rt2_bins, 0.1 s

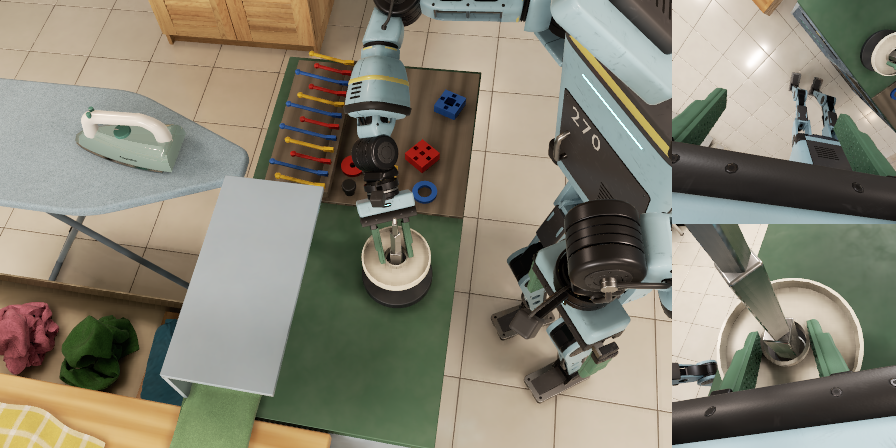R 468 -58 102, 13 74 -66, 98 -18 -1, 46. L 401 312 519, 0 0 -100, 0 -100 0, 110. Base. Camera 698 519 1323, -10 -49 -87, -93 37 -10

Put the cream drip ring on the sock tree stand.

0 128 128 124 128 128 128 170 128 128 128 128 128 128 0 128 128 128
